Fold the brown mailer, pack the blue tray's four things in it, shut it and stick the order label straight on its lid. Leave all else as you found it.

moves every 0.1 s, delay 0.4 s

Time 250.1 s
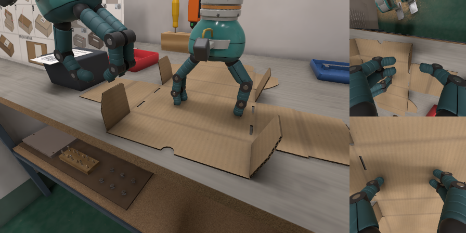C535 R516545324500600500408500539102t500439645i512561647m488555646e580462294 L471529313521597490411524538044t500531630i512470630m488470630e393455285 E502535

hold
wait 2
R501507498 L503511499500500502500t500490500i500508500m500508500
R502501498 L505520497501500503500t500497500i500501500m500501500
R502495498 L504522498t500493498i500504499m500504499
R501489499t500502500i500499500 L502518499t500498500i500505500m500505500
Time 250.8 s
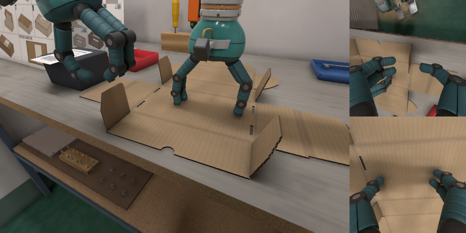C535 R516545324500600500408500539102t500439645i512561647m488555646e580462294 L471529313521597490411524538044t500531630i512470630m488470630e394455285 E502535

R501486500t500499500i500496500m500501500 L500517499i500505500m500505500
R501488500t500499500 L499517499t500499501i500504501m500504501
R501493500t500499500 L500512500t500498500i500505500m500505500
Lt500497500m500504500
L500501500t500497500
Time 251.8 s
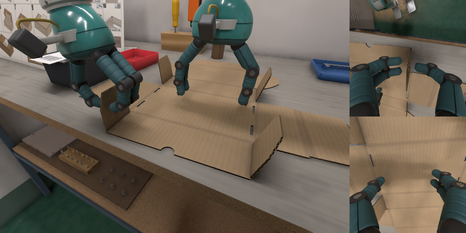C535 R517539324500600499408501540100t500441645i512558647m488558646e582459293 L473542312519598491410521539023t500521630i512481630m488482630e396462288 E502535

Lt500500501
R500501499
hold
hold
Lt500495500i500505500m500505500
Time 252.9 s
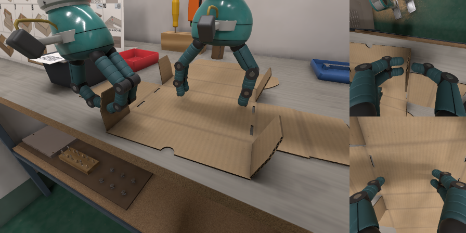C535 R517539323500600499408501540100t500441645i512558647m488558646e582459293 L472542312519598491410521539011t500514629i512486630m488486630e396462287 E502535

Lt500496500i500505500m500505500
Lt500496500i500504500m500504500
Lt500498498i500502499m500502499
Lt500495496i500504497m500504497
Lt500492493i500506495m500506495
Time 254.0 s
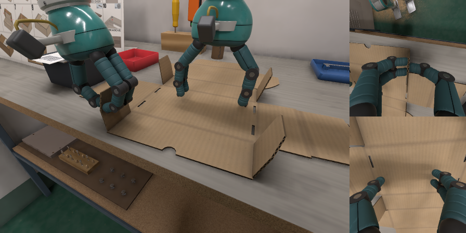C535 R517539323500600499408501540100t500441645i512558647m488558646e582459293 L472542312519598491410521539000t500509629i512494630m488494630e396462287 E502535

hold
R501500501500498500500 L502500499500498500500
R503500503500496500500e500497500 L504500498500496500500
R504501504500496500500 L506501497500496500500e502497501
R504500503500496500500 L506501496500496500500
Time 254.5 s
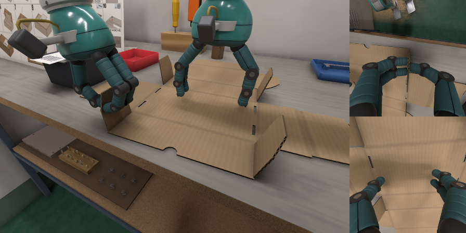C535 R517539323500600499408501540100t500441645i512558647m488558646e582459293 L472542312518598491410520539000t500509629i512494630m488494630e396462288 E502535

R504501503500496500500 L506500497500496500500
R504501503500496500500 L506501497500496500500
R503500503500496500500 L506500497500496500500
R503500503500496500500 L505500496500496500500
L503500498
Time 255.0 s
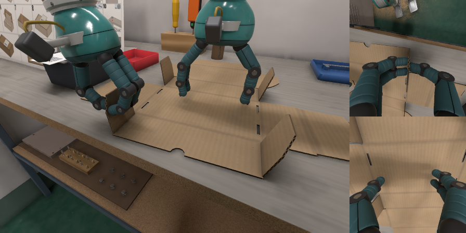C535 R518540325500600499406501533100t500441645i512558647m488558646e582458293 L475542310518598492408520533000t500509629i512494630m488494630e398461288 E502535

R501500500500499500500
L500500500499499500500
hold
hold
hold
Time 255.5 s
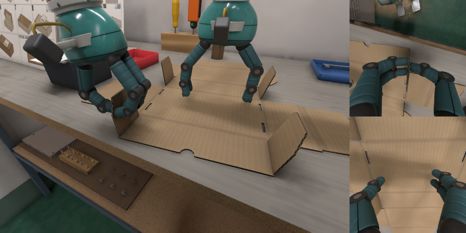C535 R520540326500600499404501528100t500441645i512558647m488558646e583459292 L477542309519598493406520528000t500509629i512495630m488494631e399461289 E502535

hold
R500499500
hold
L500499500
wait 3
R497499504500498500500 L498500501500498500500
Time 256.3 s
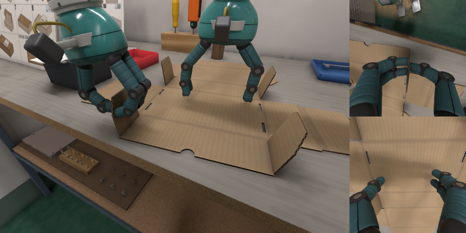C535 R520539326500600499404501527100t500441645i512558647m488558646e583459292 L477542309519598493406520527000t500509629i512495630m488494631e399461289 E502535

R495500508500496500500 L497500502500496500500
R496500506
Lm500508495
L500500500500499500500
R500500500
hold
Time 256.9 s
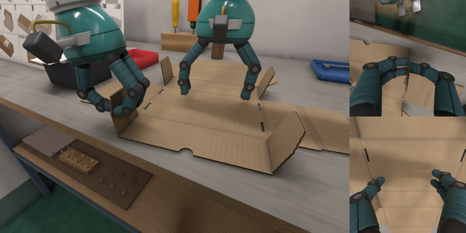C535 R519539328500600499403501525100t500441645i512558647m488558646e581459293 L477542310519598493405520524000t500509629i512495630m488494631e398461289 E502535

R500499500t500504500i500496500m500495500
R502491497500501500500t500511500i500488500m500487500 L500500500500500500500
R505483494500503500500t500511500i500488500
R508479495500504500500t500509500i500488498m500487496 L500500500500501500500
R510482497501504501500t500505500i500488491m500488489
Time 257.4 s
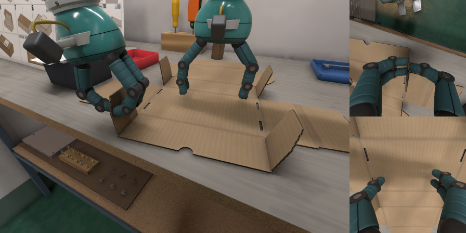C535 R519539328500600499403501524100t500441645i512558647m488558646e581459293 L477542310519598494405520523000t500509629i512495630m488494631e398461289 E502535

R514487502502503502500t500504499i500488487m500487485
R519493507503502502500t500505495i500488486m500489488 L500500500500501500500
R521497509503500503500t500508491i500489491m500489493
R520499511503500503500t500509488i500489496m500490498
R520500511504500503500t500512488i500494499m500495500e516498492
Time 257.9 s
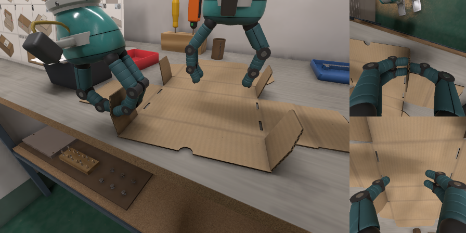C535 R522531326499600501404499529068t500453646i512539642m488538640e588454290 L477542310519598493405520524000t500509629i512495630m488494631e398461289 E502535

R520501511504500503500t500510492i500495500m500495500 L500500500500501500500
R521500511504499503500t500508496i500495500m500496500
R520500512504500503500t500506499
R520500512504500503500t500505500 L500500500500501500500
R520500511504500503500i500500499m500500499
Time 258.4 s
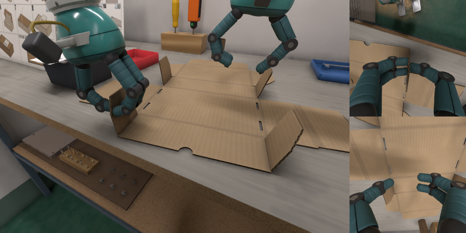C535 R533529332494600507405492530040t500468632i512525631m488524631e597453285 L477542310519598493405520525000t500509629i512495630m488494630e398461289 E502535

R520500511504500503500t500504499i500499499m500499499
R519501511504499503500t500502500i500499500m500499500
R517504509503499502500t500501499 L500500500500501500500
R513507507502500501500t500503498i500496499m500496499
R508510504t500501500i500499500m500499500 L500500500500501500500
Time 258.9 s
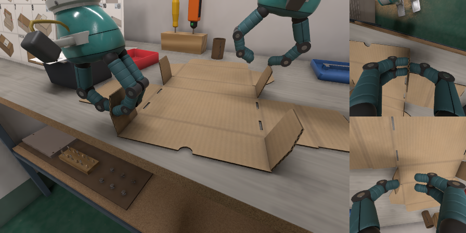C535 R544529338488598514405484529028t500476629i512520630m488520630e606455280 L477542310519598493406520527000t500509629i512495630m488494630e398461289 E502535

R503511502501500501500t500501501i500501500m500501500
R500511500i500502501m500502501e499502501
R500512500 L501500500500501500500
R499511500
R500513499 L500500500500501500500
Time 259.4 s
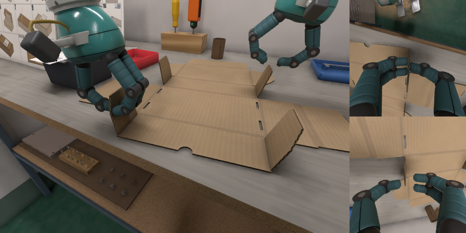C535 R551532342485597518406481527022t500479628i512518630m488518630e609457278 L477542310519598492406520528000t500509629i512495630m488494630e398461289 E502535

R500511500
R500510500
R500507500
hold
hold
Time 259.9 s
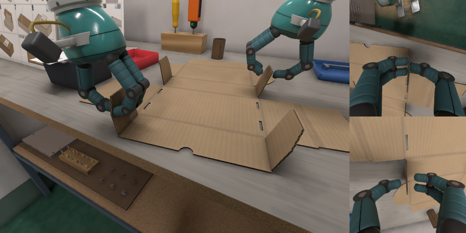C535 R551538342484597518406480527024t500479629i512520631m488520630e608459279 L477542310519598492407520529000t500509629i512494630m488494630e399461289 E502535

hold
Rt500506500i500495500m500495500
hold
Ri500495500m500495500
Rt500503500i500495500m500495500
Rt500502500i500495500m500495500
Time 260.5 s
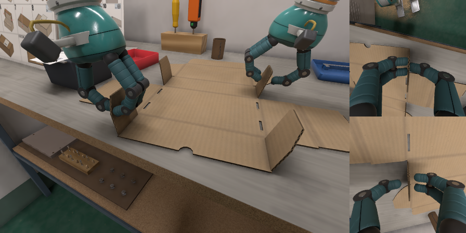C535 R551542342484597518406480527024t500479629i512520631m488520631e608461279 L477542310519598492407520529000t500509629i512494630m488494630e399461289 E502535

Rt500503500i500495500m500495500
Rt500503500i500495500m500495500
Rt500504500i500495500m500495500
Rt500504500i500495500m500495500
Rt500504500i500495500m500496500
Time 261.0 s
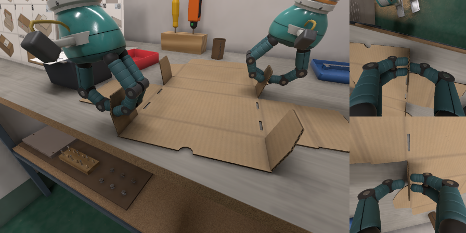C535 R551541342484597518406480527009t500486630i512512631m488512631e608461279 L477542310519598492407520529000t500509629i512494630m488494630e399461289 E502535

Rt500501499i500499499m500499499
Rt500504496i500497497m500497497
Rt500507494i500494495m500495496
Rt500508494m500494496
Rt500508496i500493497m500494497
Rt500507496
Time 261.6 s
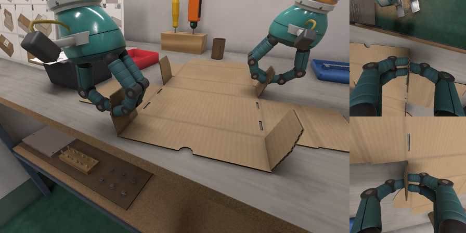C535 R551541342484597518406480527000t500489630i512507631m488506631e608461279 L477542310519598492407520529000t500509629i512494630m488494630e399461289 E502535

hold
Ri500493496
R499500502500499500500 L500500499500499500500
R497500507500497500500 L501500497500497500500
R496499509500495500500 L502500496500495500500
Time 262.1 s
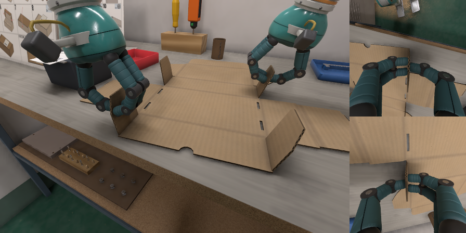C535 R551541342484597518406480527000t500491629i512506630m488506630e608461279 L477542310519598492407520529000t500509629i512494630m488494630e399461289 E502535

R497499509500494500500 L504500495500494500500
R498500507500495500500 L505500493501494500500
R499501506500495500500 L507500492500495500500
R501500506500495500500 L509500492500495500500
R502500505500494500500 L511500491500494500500e508497504
R504500503500494500500 L513500489500494500500
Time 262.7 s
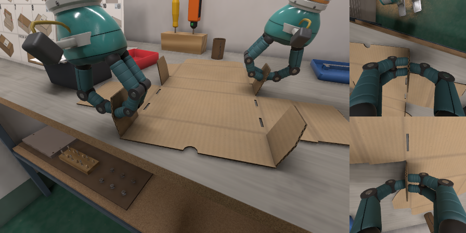C535 R549541345483597517404479521000t500491629i512506630m488506630e606462281 L478542308519598493405520523000t500509629i512494630m488494630e399461289 E502535

R505500502500495499500 L516499488500494500500
R507500502500495499500 L517500488500495500500
R506500502500495500500 L517500489500495500500
R507500501500495500500 L516500489500494500500
R507500501500495500500 L517499489500494500500
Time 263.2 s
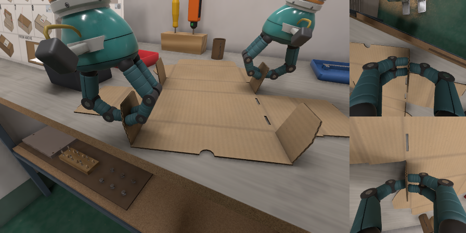C535 R550542348481597515403479510000t500491629i512506630m488506630e604464282 L484542303520598496403520512000t500509629i512494630m488494630e403461291 E502535

R508499501500495500500 L517499489500495500500
R508499501500495500500 L518500490500495500500
R509500500500494500500 L518500490500495500500t500492495i500507495
R510501500500494500500 L518500490500496500500
R511500500500495500500 L518500490500496500500
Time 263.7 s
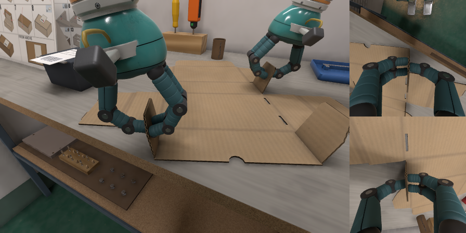C535 R553542349480597513402480502000t500491629i512506630m488506630e605465281 L492542297520598498402520502000t500509629i512494630m488494630e409462294 E502535

R511500500500495500500 L518500491500496500500e519499506
R509500499500496500500 L513500493500497500500
R505500499 L506500496
hold
hold
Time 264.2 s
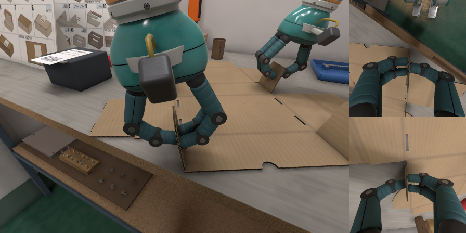C535 R558542349479597511402480492000t500491629i512506630m488506630e607465280 L502542292520598500402520494000t500509629i512494630m488494630e418464297 E502535

R500500501
E491497
E468489
E439480
E418473
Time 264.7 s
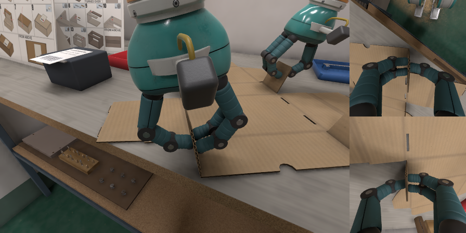C535 R561541349478597510403479488000t500491629i512506630m488506630e608465279 L506542290520598501402520491000t500509629i512494630m488494630e422463299 E502535

E416473
E436479
hold
hold
hold
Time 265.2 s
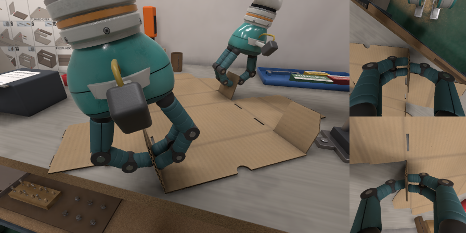C529 R522543361476597503411479460000t500491629i512506630m488506630e589467309 L488544289519598507409520463000t500509629i512494630m488494630e405465272 E485529

hold
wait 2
Rt500506497
R500500501t500503498i500497498m500497498
R499500501500499500500t500499500i500500501m500500501e498497500
R499500501t500498500i500502500m500502500
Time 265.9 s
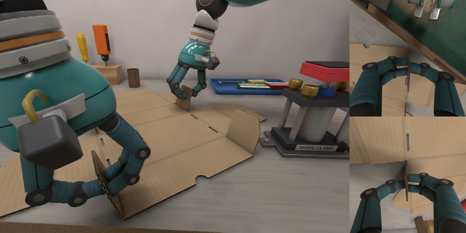C527 R505544363476597500416479449000t500491629i512506630m488506630e578468319 L480545287518598509415520452000t500509629i512494630m488494630e401466260 E478527

R499498501t500497500i500503500m500503500
R500490500t500497499i500504499m500504499
R500480499t500492500i500510500m500510500
R500476498t500484500i500516500m500516500
R499477496500500499500t500480504i500524505m500521505
